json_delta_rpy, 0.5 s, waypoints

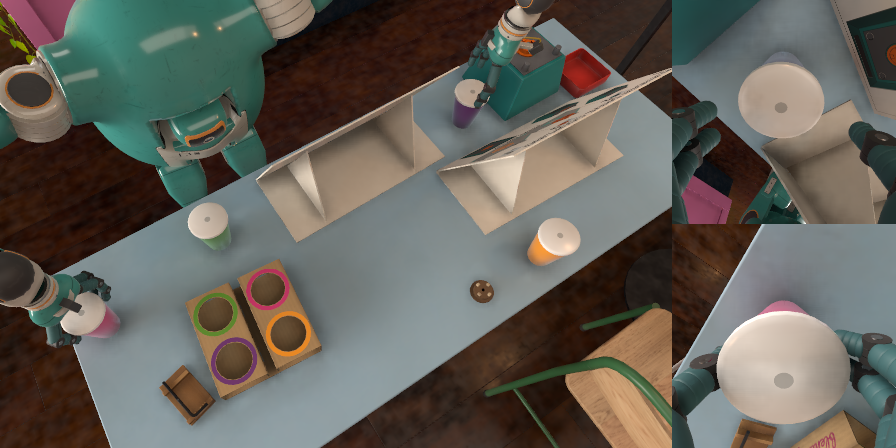R 364 -350 844, 0 1 -100, -68 74 1, 70, tips 0 -45 145, 12 40 140, -12 43 146. L 294 596 906, -10 -14 -98, 83 -56 -1, 101, tips 0 60 145, 12 -58 147, -12 -58 147. Base. Camera 786 -31 1706, -38 20 -90, 48 88 -1

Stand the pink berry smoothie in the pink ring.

{"right": {"position": {"x": 0.0, "y": 0.1, "z": 1.0}, "grip": 0.39, "thumb": {"thumb_x": 0.0, "thumb_y": 21.7, "thumb_z": -2.8}, "index": {"index_x": 0.0, "index_y": -17.0, "index_z": -0.9}, "middle": {"middle_x": 0.0, "middle_y": -19.4, "middle_z": -4.7}}, "left": {"thumb": {"thumb_x": 0.0, "thumb_y": 0.0, "thumb_z": -0.1}, "index": {"index_x": 0.0, "index_y": -0.5, "index_z": -0.1}, "middle": {"middle_x": 0.0, "middle_y": 0.3, "middle_z": 0.0}}, "base": {"forward": -0.1, "left": 0.0, "turn_left": 0.0}}
